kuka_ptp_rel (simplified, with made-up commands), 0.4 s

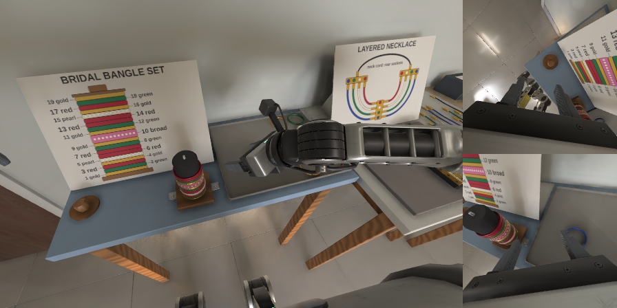R joints 61 58 -78 140 -144 63 53, 397 -101 117, 58 40 -70, 57 -82 0, 79. L joints 127 78 -111 115 -77 100 -98, 357 354 227, 0 0 -100, 70 -71 0, 60. Torso joints 381. Base. Head -11 48. Camera 117 -16 452, 65 -13 -75, -20 -98 0

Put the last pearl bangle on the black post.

R: PTP_REL {A1 -3.11, A2 1.59, A3 2.25, A4 -0.15, A5 -6.42, A6 8.49, A7 11.71}
